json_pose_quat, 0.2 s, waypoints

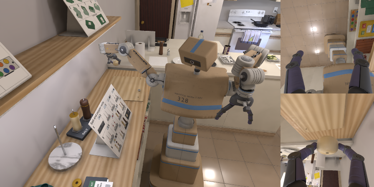R -322 -682 255, -59 7 -81, -11 -99 0, 50, tips 0 -33 146, 0 34 146. L 377 157 343, 0 0 -100, 0 -100 0, 126, tips 0 75 146, 0 -74 147. Base. Camera 1065 -162 902, -81 -17 -56, -21 98 1
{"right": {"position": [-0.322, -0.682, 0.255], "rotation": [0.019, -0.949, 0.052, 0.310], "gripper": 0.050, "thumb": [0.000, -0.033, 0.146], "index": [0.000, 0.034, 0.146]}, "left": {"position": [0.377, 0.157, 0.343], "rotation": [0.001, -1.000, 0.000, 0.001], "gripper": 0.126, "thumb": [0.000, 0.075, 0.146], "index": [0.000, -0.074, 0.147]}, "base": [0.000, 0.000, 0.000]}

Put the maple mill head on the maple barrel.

{"right": {"position": [-0.275, -0.717, 0.254], "rotation": [-0.003, -0.951, -0.009, 0.308], "gripper": 0.035, "thumb": [0.000, -0.015, 0.142], "index": [0.000, 0.008, 0.139]}, "left": {"position": [0.378, 0.157, 0.342]}}
